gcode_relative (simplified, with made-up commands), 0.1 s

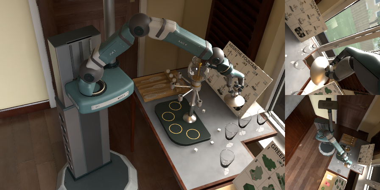R 496 531 387, 38 -7 -92, 20 98 1, 10, tips 16 29 124, 16 62 125, 7 45 62. Base. Camera 1185 -515 1415, -60 43 -67, 56 83 4

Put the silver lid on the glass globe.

G91 G1 X-18.1 Y-2.6 Z20.8 A0.5 B0.3 C0.8 S0.0
